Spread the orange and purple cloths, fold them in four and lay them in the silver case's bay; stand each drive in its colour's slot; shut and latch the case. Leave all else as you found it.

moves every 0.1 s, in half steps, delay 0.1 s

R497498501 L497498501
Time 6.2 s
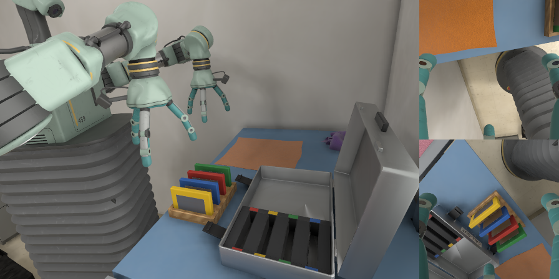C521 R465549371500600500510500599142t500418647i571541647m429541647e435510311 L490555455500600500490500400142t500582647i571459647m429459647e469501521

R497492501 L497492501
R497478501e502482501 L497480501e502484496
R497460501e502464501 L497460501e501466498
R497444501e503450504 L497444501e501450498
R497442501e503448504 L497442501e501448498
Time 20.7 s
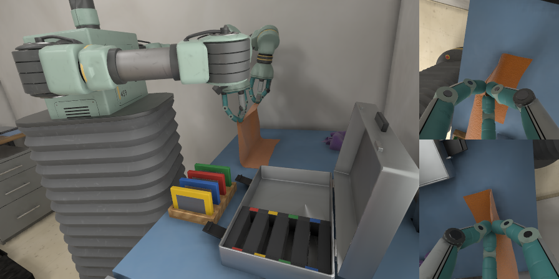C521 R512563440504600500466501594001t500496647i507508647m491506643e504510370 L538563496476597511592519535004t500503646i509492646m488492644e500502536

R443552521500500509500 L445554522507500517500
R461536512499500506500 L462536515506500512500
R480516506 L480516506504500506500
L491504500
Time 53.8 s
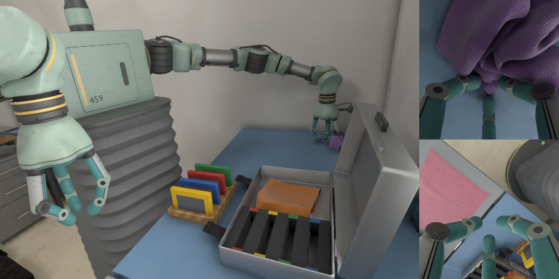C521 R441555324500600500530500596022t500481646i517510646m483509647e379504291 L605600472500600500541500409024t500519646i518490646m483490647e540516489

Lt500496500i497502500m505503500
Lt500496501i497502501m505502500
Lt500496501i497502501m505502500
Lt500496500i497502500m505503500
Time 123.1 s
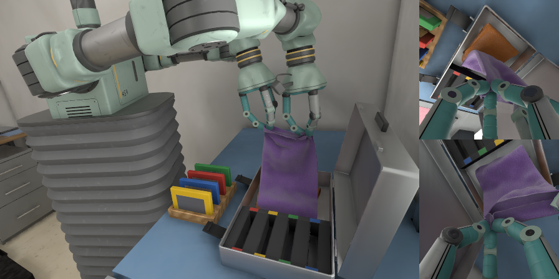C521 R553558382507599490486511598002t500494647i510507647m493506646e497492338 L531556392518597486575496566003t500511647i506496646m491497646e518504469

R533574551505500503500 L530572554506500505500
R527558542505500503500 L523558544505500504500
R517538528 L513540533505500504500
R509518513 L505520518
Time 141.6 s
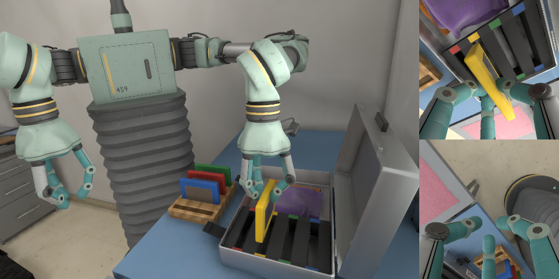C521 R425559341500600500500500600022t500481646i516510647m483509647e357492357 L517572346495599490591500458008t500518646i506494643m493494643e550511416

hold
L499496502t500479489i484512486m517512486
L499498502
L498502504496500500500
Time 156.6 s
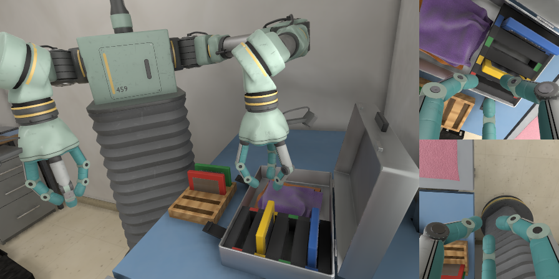C521 R425559341500600500426500568022t500481646i516510647m483509647e357488357 L516568360503600498540496408034t500525646i522487647m478487647e553501419

R499498502500436500500 L425504592504562502500
R499496502500436500500 L424506590504562502500
R499496502500436500500 L424510590504562502500
R499498502500436500500 L424512590504562502500
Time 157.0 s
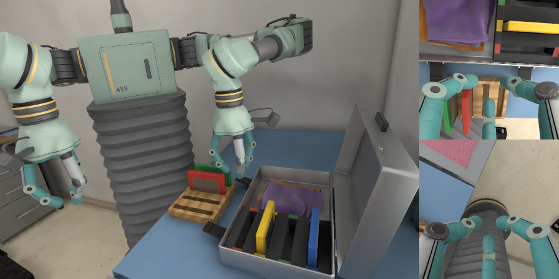C521 R425559341500600501407499536022t500481646i516510647m483509647e358486357 L504569375502600498505498400034t500525646i522487647m478487647e555501422

R499498502501436498500 L426514589504562502500
R498498504501442498500 L432514581504556502500
R498498504498450499500 L442512570504548502500
R499498502498464499500 L455508552503536504500
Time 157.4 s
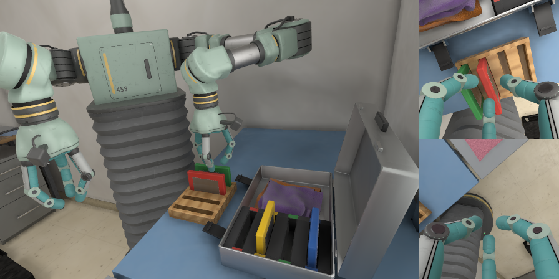C521 R425559341500600501400500499022t500481646i516510647m483509647e358485358 L491572390501600499468500405034t500525646i522487647m478487647e553502419

R499498502500474500500 L470504534501524503500
L486502520500512500500
L494498508500504500500
R499496502
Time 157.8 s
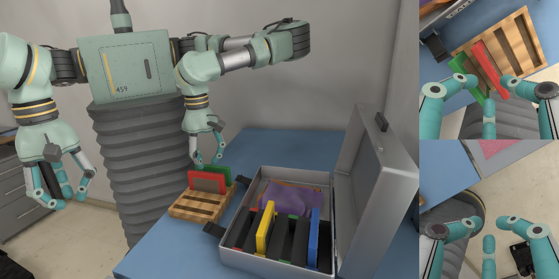C521 R425559341500600501401500487022t500481646i516510647m483509647e359485358 L487573395500600500458500409034t500525646i522487647m478487647e552503418

hold
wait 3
R497498501
hold
hold
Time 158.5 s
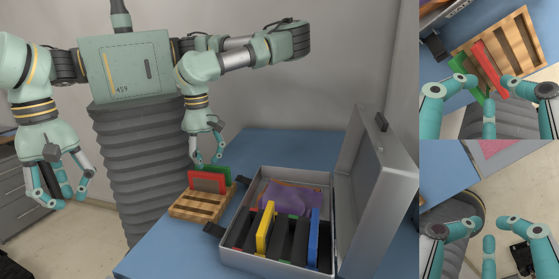C521 R425559341500600501401500487022t500481646i516510647m483509647e358485358 L487573395500600500458500409034t500525646i522487647m478487647e552503418

hold
L500512500
L500526500
L500540500500502500500
L500546500
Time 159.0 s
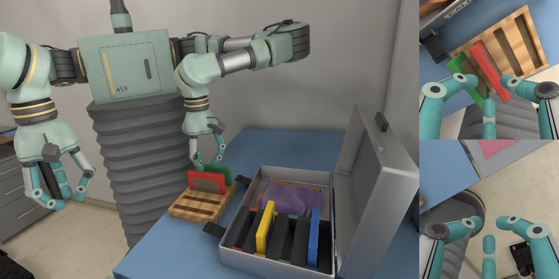C521 R425559341500600501401500487022t500481646i516510647m483509647e358485358 L487577394500600500458500409034t500525646i522487647m478487647e552506418

L500540500
L499530502
L499514502
hold
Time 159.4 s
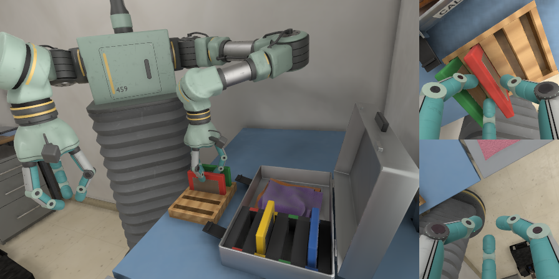C521 R425559341500600501401500487022t500481646i516510647m483509647e358485358 L487584394500600500457500410034t500525646i522487647m478487647e551510418

hold
hold
Lt500492500i493505500m507504500
Lt500498500i497502499m503502499
Lt500491497i488507495m512507495
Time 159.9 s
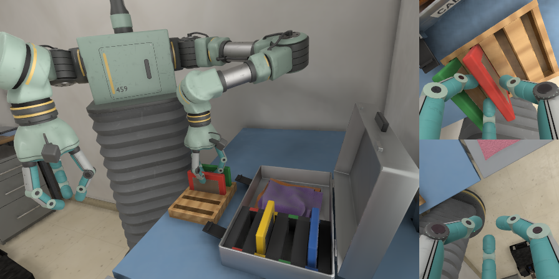C521 R425559341500600501401500487022t500481646i516510647m483509647e358485358 L487584394500600500457500410026t500521647i518490647m482489647e552510418

Lt500495500i495503500m505503500
Lt500496501i498501501m502501501
Lt500503501i500501502m495498502
Lt500496498i496504498m504503498
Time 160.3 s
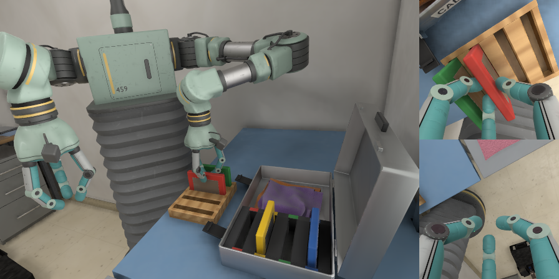C521 R425559341500600501401500487022t500481646i516510647m483509647e358485358 L487584394500600500457500410019t500519647i514491647m485491646e552510418

Lt500488493i486509491m514509491
Lt500479489i478514484m524514484
Lt500479489i479514484m521513485
Lt500479489i486513489m514513490
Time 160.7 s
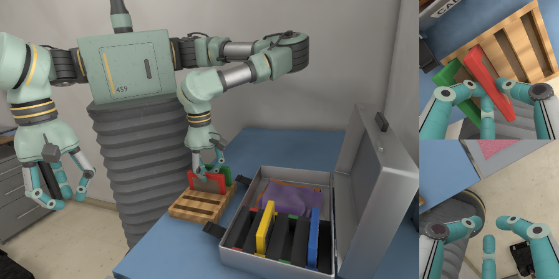C521 R425559341500600501401500487022t500481646i516510647m483509647e358485358 L487584394500600500457500410008t500517646i506493643m494493642e552510418

Lm512513491
Li488514490
Lm511514490
hold
L499496502t500479488i488515489
L499488502i489516489m510515490
L499478502
L500462500500496500500
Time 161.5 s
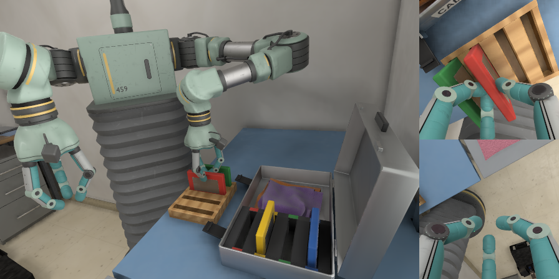C521 R425559341500600501401500487022t500481646i516510647m483509647e358485358 L487583394500600500457500410008t500517646i506493643m494493642e552509418

L501450498500490500500i490516490m509515491
L504436491497480501500
L509432482497468501500
L516438468497452501500
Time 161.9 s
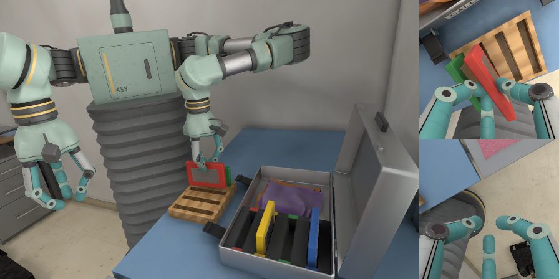C521 R425559341500600501401500487022t500481646i516510647m483509647e358485358 L488572392500600499468499405008t500517646i506493643m494493642e553503419

L521452457496440503500m508516492
L527468444496432505500t500478488i491516491m507516492
L531482435496430505500
L535490432497430505500
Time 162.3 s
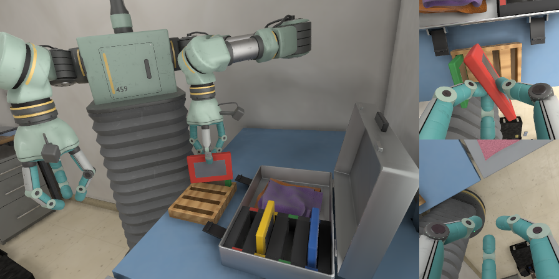C521 R425559341500600501401500487022t500481646i516510647m483509647e358485358 L493566382498600496510497401008t500518646i506494643m494494643e554502420

L534492430497430505500t500478487i492517491m507516492
L534492430497430505500
L535490428496430505500
L535486428496430505500i493517491m505516492
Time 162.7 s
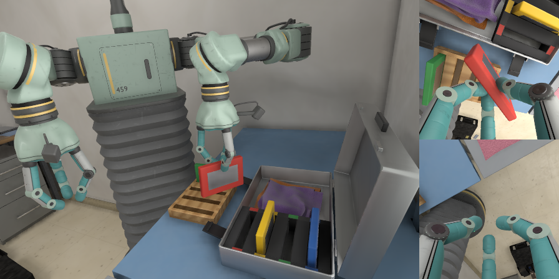C521 R425559341500600501401500487022t500481646i516510647m483509647e358485358 L499565368497600494554497416008t500518646i506494643m494494643e553505419

L533484431497432505500
L530492437497436507500
L527504444497444505500t500476486i494517491m504516493
L521520457497456505500
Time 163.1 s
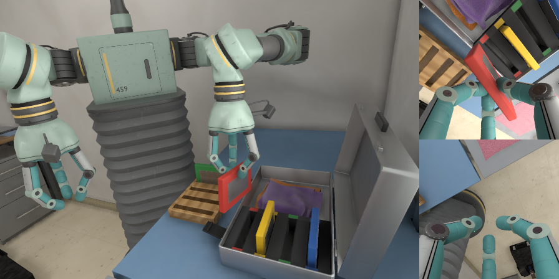C521 R425559341500600501401500487022t500481646i516510647m483509647e358485358 L506564353496599491586499449008t500518646i506494643m493494643e551507416

L515528469498470504500
L507532486499484502500i495517492m503516494
L501528494
L499518502498498499500
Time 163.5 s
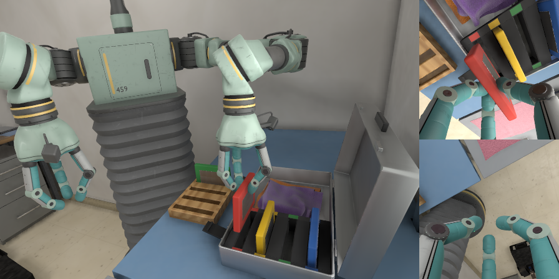C521 R425559341500600501401500487022t500481646i516510647m483509647e358485358 L507570350495599490591500458008t500518646i506494643m493494643e549511415

hold
hold
hold
L496502503496502500500
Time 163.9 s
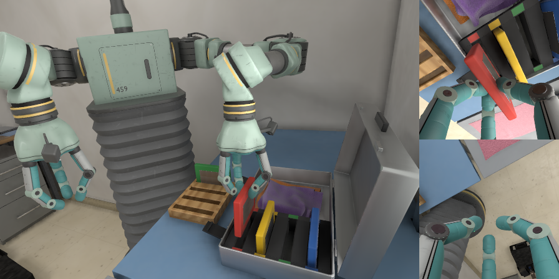C521 R425559341500600501401500487022t500481646i516510647m483509647e358485358 L507571350496599490591500458008t500518646i506494643m493494643e549512415

L496508505494504499500
L496516505
L498518504
L501516507
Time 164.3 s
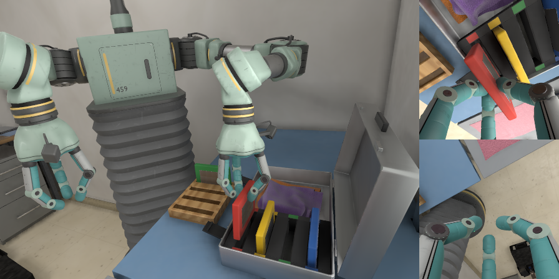C521 R425559341500600501401500487022t500481646i516510647m483509647e358485358 L507574351496599487590498457008t500518646i506494643m493494643e550514416

L502510510501500498500
L501508507504500497500
L498512499506500496500
L495518493511500496500
